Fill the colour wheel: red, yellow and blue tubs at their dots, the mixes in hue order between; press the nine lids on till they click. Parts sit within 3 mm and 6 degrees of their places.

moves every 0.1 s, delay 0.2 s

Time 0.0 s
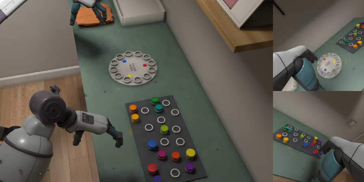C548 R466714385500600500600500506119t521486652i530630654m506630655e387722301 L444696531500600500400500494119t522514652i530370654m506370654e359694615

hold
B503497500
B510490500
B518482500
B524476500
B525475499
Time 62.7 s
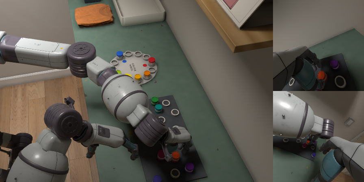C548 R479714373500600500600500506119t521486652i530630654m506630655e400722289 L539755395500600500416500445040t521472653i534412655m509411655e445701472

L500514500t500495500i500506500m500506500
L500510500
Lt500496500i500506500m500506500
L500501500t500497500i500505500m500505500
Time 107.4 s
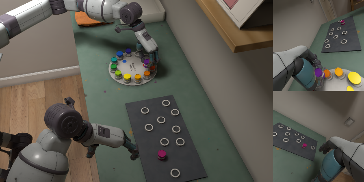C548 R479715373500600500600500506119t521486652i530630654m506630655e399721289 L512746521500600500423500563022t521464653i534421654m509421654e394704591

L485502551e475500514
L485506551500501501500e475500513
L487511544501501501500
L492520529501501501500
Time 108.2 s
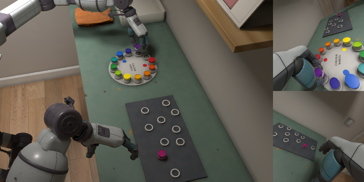C548 R479714373500600500600500506119t521486652i530630654m506630655e399721289 L502754557500600500425500566022t521464653i534421654m509421654e376707602

hold
hold
L500500500
hold
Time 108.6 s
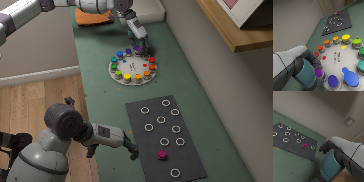C548 R479714373500600500600500506119t521486652i530630654m506630655e399721289 L502757557500600500425500566022t521464653i534421654m509421654e375708602

L501501500t502484496i498508498
L501503500
L501504500
L500505500
L500506500
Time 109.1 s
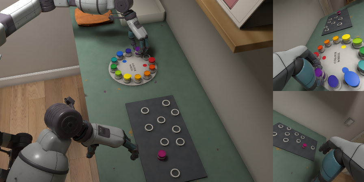C548 R479714373500600500600500506119t521486652i530630654m506630655e399721289 L502758557500600500425500566022t522464653i534421654m509421654e376708602

L500506500t501486496m500507498
L500506500
L500506500
L500504500
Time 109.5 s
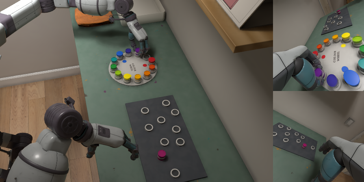C548 R479714373500600500600500506119t521486652i530630654m506630655e399721289 L502760557500600500425500566023t522464653i534421654m509421654e376709601

L500502500
hold
hold
L500500500
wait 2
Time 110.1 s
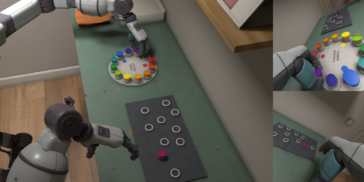C548 R479714373500600500600500506119t521486652i530630654m506630655e399721289 L502761557500600500425500566022t522464653i534421654m509421654e376709601

hold
Lt501492498i499504499m500503499
Lt500499500i500501500m500501500
Lt500501500i500499500m500499500
hold
Lt500500499i500499500m500498500
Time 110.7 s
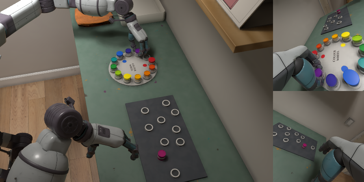C548 R479714373500600500600500506119t521486652i530630654m506630655e399721289 L502761557500600500425500566024t522466653i534421655m509421654e376709601

Li500499500
Lt500503500i500496500m500495500
Lt500506501i500493500m500492500
Lt500505501m500491500
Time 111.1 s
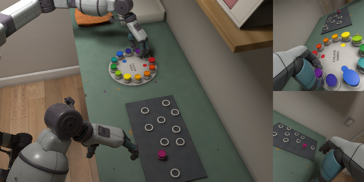C548 R479714373500600500600500506119t521486652i530630654m506630655e399721289 L502761557500600500425500566027t521467652i534419655m509420654e376709601

Lt500502500i500497500m500497500
L500497500
L500488500t500499500m500502500
L500478496t500501500i500499500m500499500
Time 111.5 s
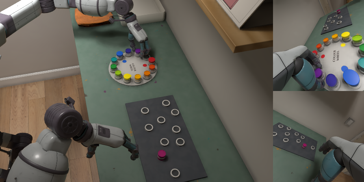C548 R479715373500600500600500506119t521486652i530630654m506630655e399721289 L502761557500600500425500566039t521472653i534413655m509412654e376709601

L502472485500499500500m500499500
L504475470500498500500
L507484456500498500500e515494493
L508493448500498500500e521494490
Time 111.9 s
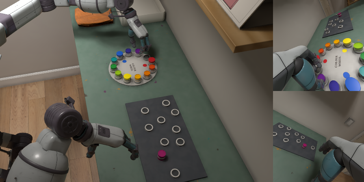C548 R479714373500600500600500506119t521486652i530630654m506630655e399721289 L503751552500600500424500565040t521472653i534412655m509412654e377707601

L508497445500498500500
L508499445500497500500
L508500445500497500500
L508500445500498500500e527499483
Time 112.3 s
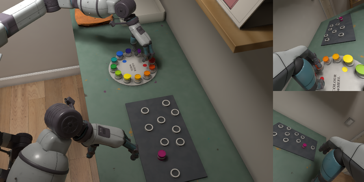C548 R479715373500600500600500506119t521486652i530630654m506630655e399721289 L506748530500600500422500563040t521472653i534412655m509412654e385705597

L508500444500498499500e527497482
L508499444500497499500e528498480
L508500445e528501478
L508500445499498500500e530499475
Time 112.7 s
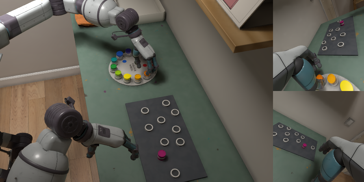C548 R479715373500600500600500506119t521486652i530630654m506630655e400721289 L510748506500600501420499560040t521472653i534412655m509412654e397705590

L508500445499497500500e529498474
L508500445500497499500e529499472
L508500445500498499500e529498470
L508500445500498499500
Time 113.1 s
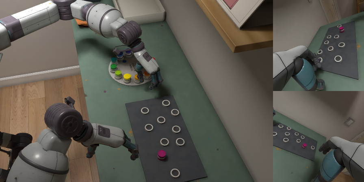C548 R479714373500600500600500506119t521486652i530630654m506630655e400721289 L513748482499600500417499556040t521472653i534412655m509412654e410705579

L508500445500497499500
L508500445e528498462
L508500445500498500500e526497461
L507499445500497499500e526497458
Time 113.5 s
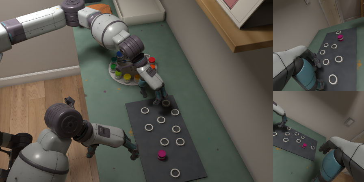C548 R479714373500600500600500506119t521486652i530630654m506630655e400722289 L517748458500600500415500553040t521472653i534412655m509412654e423704564

L507501445500497499500e523498459
L508500445500498499500e522498456
L508500445500498499500e521498453
L508500445500497499500e518498453
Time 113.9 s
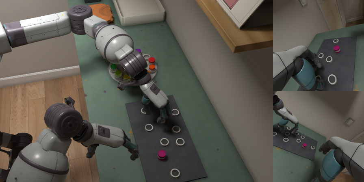C548 R479715373500600500600501506119t521486652i530630654m506630655e400721289 L520748434499600500413499550040t521472653i534412655m509412654e434703546

L508501445e517498450
L508502448500498499500e513498453
L506505455499498499500e510501459
L504507466499498499500e506502470
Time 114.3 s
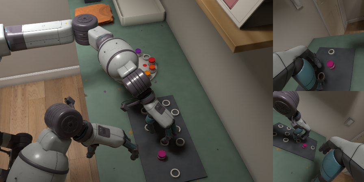C548 R479715373500600500600500506119t521486652i530630654m506630655e400721289 L524749410499600501412499547040t521472653i534412655m509412654e442702525

L503511481
L502511493
L501507499
hold
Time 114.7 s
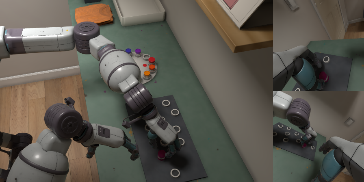C548 R479715373500600500600500506119t521486652i530630654m506630655e400721289 L525752398500600500411500545040t521472653i534412655m509412654e445703511

hold
hold
L500505500
L500510500
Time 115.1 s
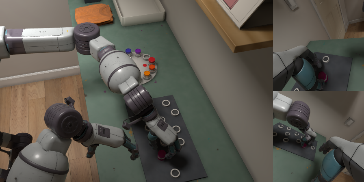C548 R479714373500600500600500506119t521486652i530630654m506630655e400721289 L525753397500600500411500545040t521472653i534412655m509412654e445704511

L500515500
L500516500t500499500i500502500m500501500
L500513500t500495500i500505500m500505500
L500508500t500492500m500508500
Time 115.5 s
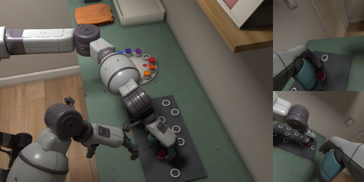C548 R479715373500600500600500506119t521486652i530630654m506630655e400721289 L525758397500600500411500545040t521472653i534412655m509412654e445706511

L500504500t500496500i500505500m500505500
Lt500497500i500505500m500505500
Lt500497500i500505500m501500500
hold
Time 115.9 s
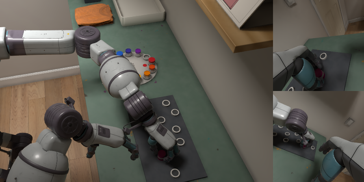C548 R479714373500600500600500506119t521486652i530630654m506630655e400721289 L525761397500600500411500545028t521466653i534418655m509418654e445709511

Lt500495499i499502499m500503499
L500499500t501485496i498507498m499509497
L500490500t502483495i498508497m499510496
L500479502500499500500i499509498m499509497e501486501
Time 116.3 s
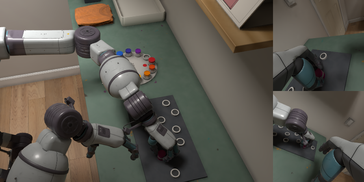C548 R479714373500600500600500506119t521486652i530630654m506630655e400721289 L525761397500600500411500545025t521465653i534420655m509419654e445709511

L499469508500498500500t501486496e500480506
L498466518500497500500i499508498
L497474534500495500500t501487497m500508498
L496487549500494501500t501488497i499507498m500507498e491493541
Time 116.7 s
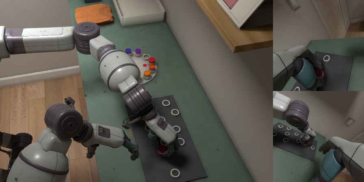C548 R480714373500600500600500506119t521486652i530630654m506630655e399721289 L525751400500600500410500543023t522464653i534421655m509420654e445704512

L497495556500493501500t501487497e488497545
L497498556500493501500e486498544
L496499555500493500500e484499544
L495501556501493501500e483500542
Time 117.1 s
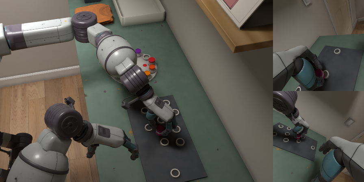C548 R480714373500600500600500506119t521486652i530630654m506630655e399721289 L524746421500600500406501534023t521465653i534422655m509421654e441700528

L495501556501492501500e481500541
L496500556500492501500e480500539
L496500556500493501500t500490498i499505499m500505498e480500536
L496500555501493501500t500492498i499504499e477500537
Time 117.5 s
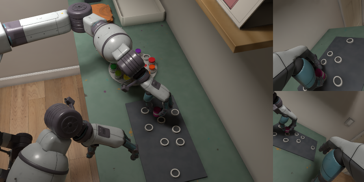C548 R479714373500600500600500506119t521486652i530630654m506630655e399721289 L522746445501600500403501524023t521465653i534422655m509421654e434700546

L495500555501493500500m500504498e477500534
L496500555500493500500i499503499e476500533
L496500556500493501500t500492498m500504499e475499532
L496500556500493501500t501491498i500504499e475500530
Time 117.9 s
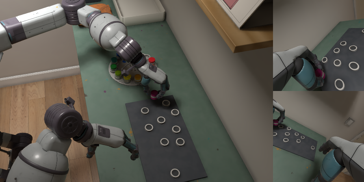C548 R480714373500600500600500506119t521486652i530630654m506630655e399721289 L520746469501600500401501513024t521465653i534422655m509420654e424700563

L496500555500493500500e474500528
L496500555500493500500t501490498m500505498e473499527
L495499556501493501500t500491498e475499524
L495500556501492501500i499504499e473500524
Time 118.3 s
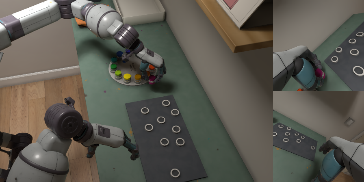C548 R480714373500600500600500506119t521486652i530630654m506630655e399721289 L518746493501600499400501503024t521465653i534421655m509420655e413701576

L496500555500492500500e475500521
L496500555500493500500e473499521
L495501556501493500500e474500519
L496501556501493500500e475500517
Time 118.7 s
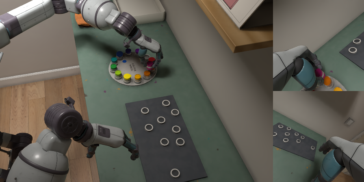C548 R479715373500600500600500506119t521486652i530630654m506630655e399721289 L516746517500600500400500491023t521465653i534421655m509420654e401700587

L496505555500493500500e477501515
L496508552500493500500e479502513
L497516537501495500500e483505510
L499523520501497500500e491507505
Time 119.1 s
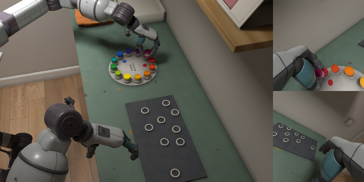C548 R479715373500600500600500506119t521486652i530630654m506630655e399721289 L514747541500600500402500481023t521465653i534421655m509420654e390701594

L500523507t501491498
L500515501500499500500
L500506500
hold
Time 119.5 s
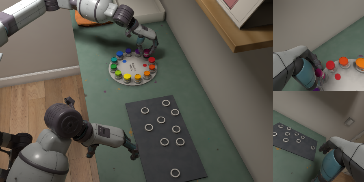C548 R480715373500600500600500506119t521486652i530630654m506630655e399721289 L514756549500600500403500477023t521465653i534421655m509420654e385703597

L500500500
hold
hold
hold
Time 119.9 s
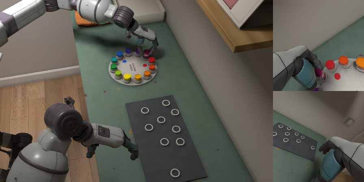C548 R479714373500600500600500506119t521486652i530630654m506630655e399721289 L514757549500600500403500477023t521465653i534421655m509420654e385704597

hold
L500501500
L500503501
L500505501
L500506500
L500505500
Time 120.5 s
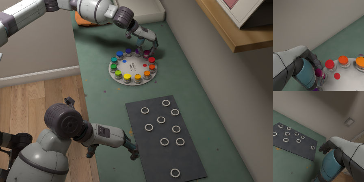C548 R479715373500600500600500506119t521486652i530630654m506630655e399721289 L514758550500600500403500477023t521465653i534421655m509420654e385704597

L500505500
L500505500
L500506500
hold
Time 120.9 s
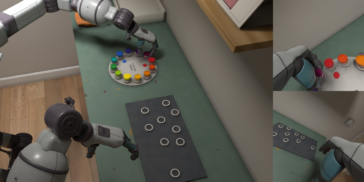C548 R479715373500600500600500506119t521486652i530630654m506630655e399721289 L514760550500600500403500477023t521465653i534421655m509420654e385705597

Lt501490498
Lt501489497i499505498m499506498
Lt501487497i499506498m499507498
Lt501490498i499504499m500505499
Lt500497500i500501500m500501500
Lt500501500i500499500m501499500
hold
Lt500501500i500499500m500499500
Lt500501500i500499500m500499500
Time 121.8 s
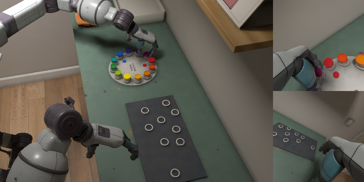C548 R479714373500600500600500506119t521486652i530630654m506630655e399721289 L514761549500600500403500477025t521466653i534421655m509420655e385706597

Lt500503500i500497500m500496500
Lt500506500i500493500m500493500
Lt500505500m500493500
Lt500501500m500497500
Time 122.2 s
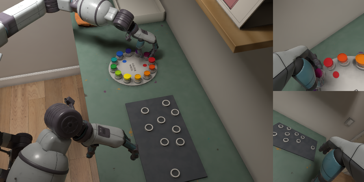C548 R479714373500600500600500506119t521486652i530630654m506630655e399721289 L514761549500600500403500477030t521468653i534418654m509417654e385706597

L500498500
L500491500i499500500m500501500
L500481499
L501470497e503487499
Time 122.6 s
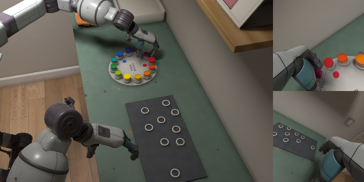C548 R479715373500600500600500506119t521486652i530630654m506630655e399721289 L514761550500600500403500477038t521471653i534413655m509412654e385706597

L501463492
L502465479
L504473466
L505485459
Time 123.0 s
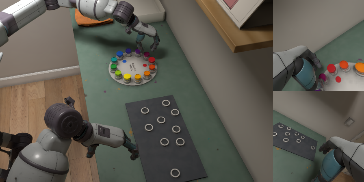C548 R479714373500600500600500506119t521486652i530630654m506630655e400722289 L514747547500600500403500476037t521471653i533413655m509413654e386701597

L505495458e523495485
L504500465
L503500474
L502500486
